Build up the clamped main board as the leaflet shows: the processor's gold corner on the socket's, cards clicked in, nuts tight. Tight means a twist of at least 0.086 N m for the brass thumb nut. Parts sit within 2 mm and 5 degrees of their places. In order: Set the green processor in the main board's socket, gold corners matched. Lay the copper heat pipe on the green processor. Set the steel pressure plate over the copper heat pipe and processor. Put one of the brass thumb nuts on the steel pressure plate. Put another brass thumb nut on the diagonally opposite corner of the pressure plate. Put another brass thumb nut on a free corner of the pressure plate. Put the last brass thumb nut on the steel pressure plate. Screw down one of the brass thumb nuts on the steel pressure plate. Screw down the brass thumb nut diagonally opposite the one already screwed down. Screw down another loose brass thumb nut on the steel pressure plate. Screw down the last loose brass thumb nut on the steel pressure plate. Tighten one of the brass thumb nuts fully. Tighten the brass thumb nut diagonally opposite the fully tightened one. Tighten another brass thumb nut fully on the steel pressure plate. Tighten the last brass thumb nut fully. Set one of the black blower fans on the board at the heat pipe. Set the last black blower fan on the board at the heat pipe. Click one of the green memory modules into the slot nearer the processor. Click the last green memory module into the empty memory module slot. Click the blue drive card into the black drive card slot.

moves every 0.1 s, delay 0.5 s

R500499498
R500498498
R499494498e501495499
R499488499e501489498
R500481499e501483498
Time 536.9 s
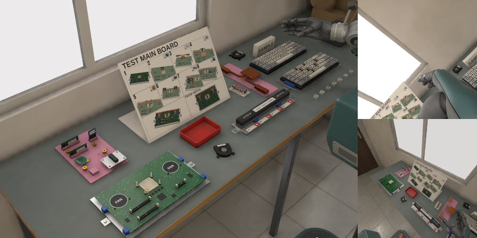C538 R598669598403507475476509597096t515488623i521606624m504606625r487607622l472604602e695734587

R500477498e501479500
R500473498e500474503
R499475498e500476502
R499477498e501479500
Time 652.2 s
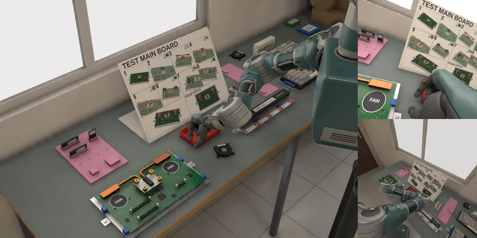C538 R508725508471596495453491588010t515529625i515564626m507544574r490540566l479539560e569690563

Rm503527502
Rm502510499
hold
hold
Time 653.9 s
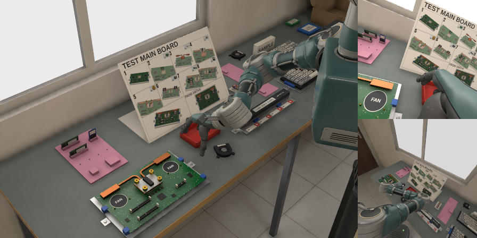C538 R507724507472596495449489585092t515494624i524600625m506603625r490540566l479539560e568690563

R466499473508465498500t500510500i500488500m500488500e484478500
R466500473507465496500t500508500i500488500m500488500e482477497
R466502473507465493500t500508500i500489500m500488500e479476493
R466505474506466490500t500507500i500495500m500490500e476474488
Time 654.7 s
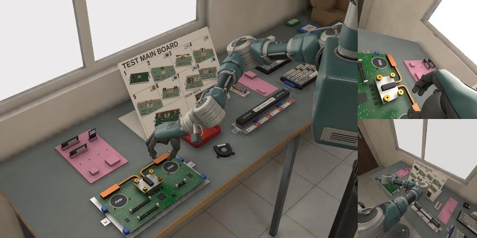C538 R481723487482598500402482510030t515525624i524568625m506571625r490540566l479539560e553674561

R486505489501485494500t500502500i500499500m500499500r500501500
R494503495500493497500t500505499i499498500m500497500r500500498l500500499
Rt500501500i500501500m500500501r500499500l500500501
R501500499i500501500m500501500
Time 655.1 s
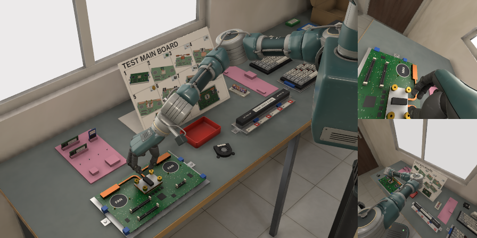C538 R468726478499600504407501463020t515529624i524564625m506564625r490540566l479539560e542664554

Rt500498501r500500501
R501500498500498500500e498496499
R501501498500485500500e497495498
R501503499501470500500
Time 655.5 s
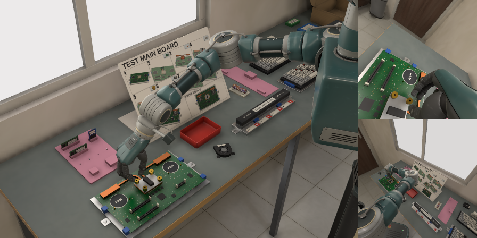C538 R463728475506600506416509446013t515533624i523561625m506562625r490540565l478539559e536661545

R502505498500462500500
R502507496500460500500
R502508495500458500500
R503507495500455500500
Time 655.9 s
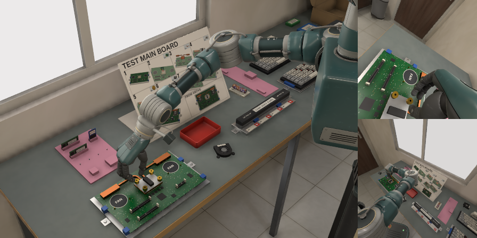C538 R463728474506600506418508444017t515531624i524563625m506563625r490540566l478539560e536660545

R503506497500453501500
R503504498500459501500e487496456
R502502499500467500500
R500500500500471500500
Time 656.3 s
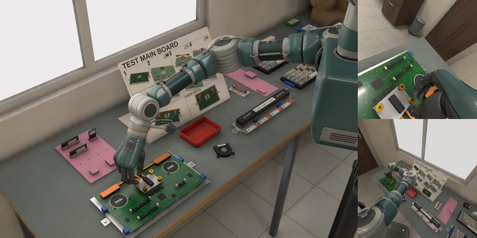C538 R463731474503599510458510410017t515531624i524563625m506563625r490540566l478539560e535663542

R502501499500477500500
R502500499501488501500
R503500501501496501500
R503500501
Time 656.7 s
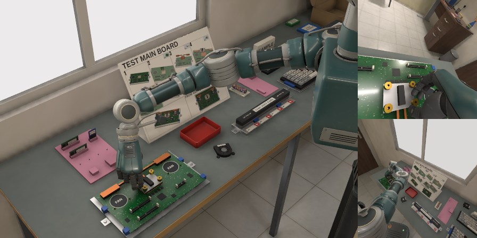C538 R463733473498599510517511402017t515531625i524563625m506563625r490540566l478539560e531666526

hold
R502500500501502500500t500506500i500497501m500495501
R502500500501504500500
R502500500500510500500t500501500i500495500m500495500
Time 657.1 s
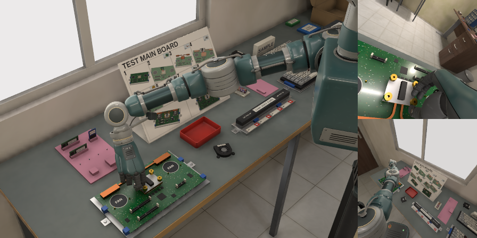C538 R463733473495599510541511410017t515530625i523562625m506563625r490540566l478539560e528663510

R502500501500518500500t500504499i500499499m500499499l501500499
R502500501500529501500t501509497i500498499m500498498r500500499l501500498
R501500501500540501500t502514495i499496498m500496497r500500497l501500497e511503552
R501499500500546501500t502515495i499495498m499494497
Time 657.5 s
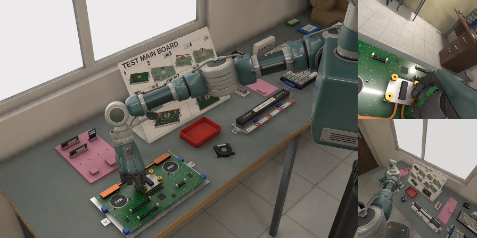C538 R463733473495599510540511409014t515532625i523561626m506561626r490540566l478539560e528663510

R501499499499545500500t502513496i499495498r500500497l501500497
R500499499499541500500i499494498m499492497r500500497
R500499499500539500500l501500498e503486517
R500499499500539500500t502510497i499495498m500494497r500500497l500500498e502491511
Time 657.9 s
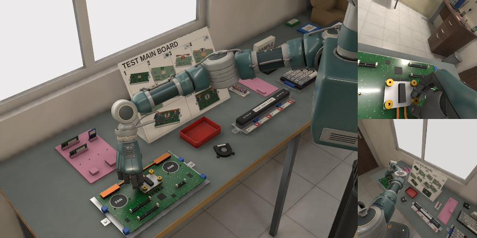C538 R463734474498599511510511401009t514535624i524558625m507559625r490540565l479539559e530666524

R500499500500538501500t501508498i499496499m500495498l500500498e505506507
R499499501500540501500t501509497r500501497l500500498e509524502
R499499502500546500500t501508498m500496498l500501498e510534493
R499499502500553500500m500495498
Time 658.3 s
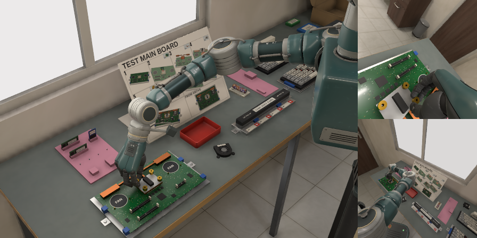C538 R463734474503599509450510414006t514537624i524557625m506558625r490540561l479539555e534664540

R499499502501556501500i499495498r499501499
R499499502501556501500t501509497i498493498l500501499
R499499502501557501500i498493497m500498499r500501499
R500500502501557500500t501511497r500501499l500501499e489503456
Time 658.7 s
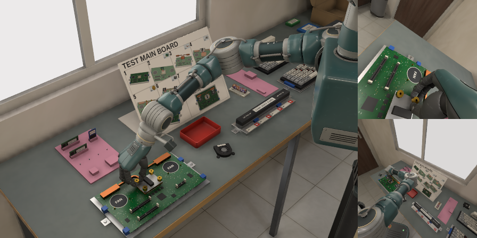C538 R463734474506600506412508453007t515536624i524558625m506558625r490540558l479539553e537666544

R501500501501557500500t502514496l500501499e486491455
R501499501501556500500t502515495r500502499e485485452
R502499502501556500500e488484449
R502500502500550500500e491483452
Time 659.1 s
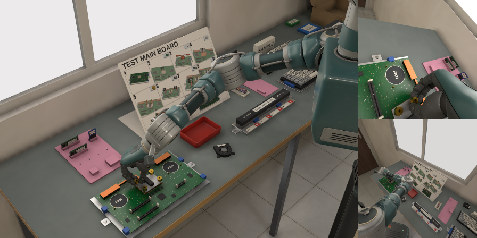C538 R463733474507600499405507530006t514535624i523558625m506555624r490541557l478541552e537675535

R502499502500530500500t504514495
hold
hold
R501499502500497500500t503512496
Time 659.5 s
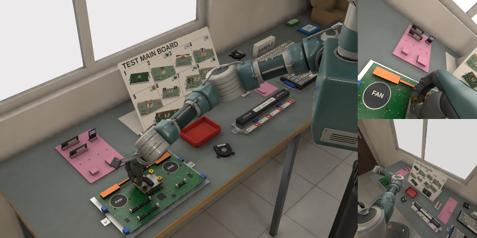C538 R463733473502600494456506590006t513535624i523557624m506555623r490543556l478542551e532674517

R501499502500491500500t501506498i500497499m500499500
R500497502500474500500t499500500i500501500m500501500
R499495502500457499500t500499500e499495542
R499495502500445499500t500499500i500502500m500503500e500490551
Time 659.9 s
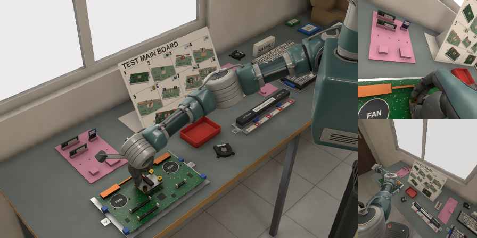C538 R463733473499600493491506599006t514535624i523557624m506556624r490543556l478542551e530670505

R500497500500440499500t500499499i500503500m500503500e504489553
R501500499500438500500i500502500
R501500498500438500500i499500500e509489545
R501500498499439499500i500499500
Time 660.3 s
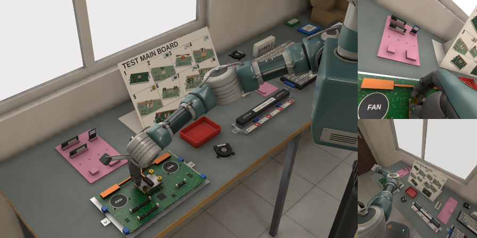C538 R463733474501600494467506594009t514533625i523558625m506556624r490543556l478542551e531670509

R502499498499441499500t500499500i500500501m500501500r500499502l500499501e507485531
R502500498499447500500i501501501m500502501l501497503e503483521
R501499498499454501500
R501499498499459500500t501499501r500499502l501499502
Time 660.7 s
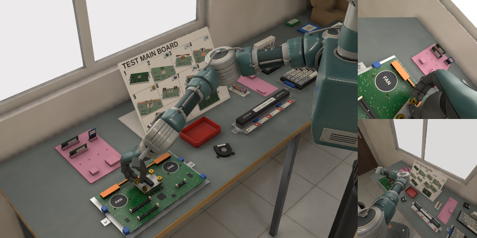C538 R463732474506600499408506539013t514531624i523561624m506559624r490543556l478542551e532667530

R501499498499461500500
R501499498499461500500r500500502
R501499498499462501500r500500502l500500501
R502500499500460501500t499498500
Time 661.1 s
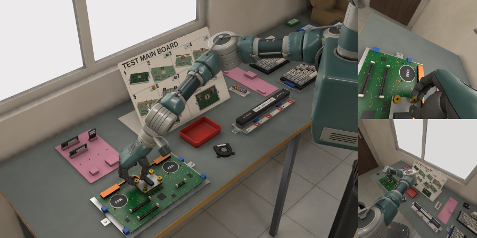C538 R463733474507600506407509463015t514531624i524562626m506561624r490542557l478540552e534661542

R501501499500457500500t500499500i500501500m500501500r500500502l500500503
R502502498500456500500t500500499
R502501498500460500500t500501500r500500502l500500503
R502501499500465501500r500500502
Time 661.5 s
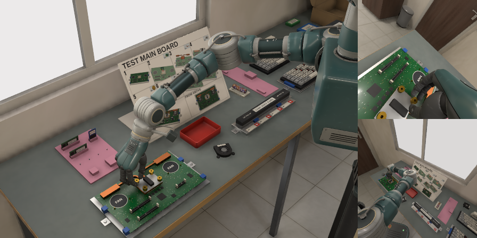C538 R463732474504599509441510420015t515531624i524561626m506561625r490542560l479539554e535661543

R501501499500469500500l500500502
R501502500501471500500m500501501r499500502
R502500499501481500500
R502500500501492501500i500501500r500499501l501500501
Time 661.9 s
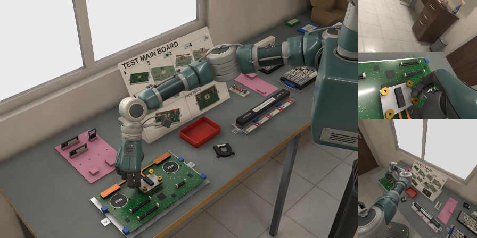C538 R464733474499599510497510401017t515530624i524562626m506562625r490542562l479539557e533666533

Rr500499501
hold
Rt500503500i500498500m500497500r500499501
R502500500500503500500t500506500i500495500m500494500
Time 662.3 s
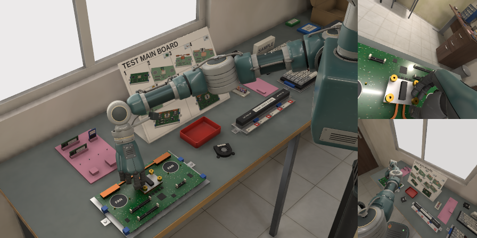C538 R463733474495599510539511409016t515531624i524562625m506563625r490542564l478539559e529665515

R502500500500507500500
R502500500500514500500t500501500i500495500m500495500e503502525
R501500500500522500500t501505498i500500499m500499498
R501500500500535500500t502511496i499498498m500497497r500500497l500500498
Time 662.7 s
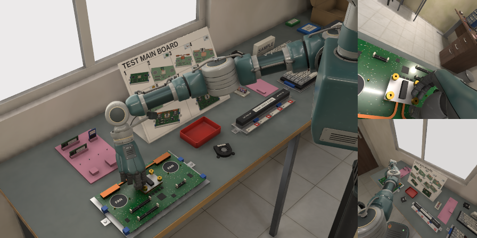C538 R463733474495599510542511410017t515531625i524563625m506563626r490541565l479539560e528664511

R501500500500545500500t502516495i499496498m500494496e513502551
R501499500500546501500t502514496r500500497l501500497
R501499499500543501500t503512496r500500497l501501497
R500499498499540501500i499494498m500493497
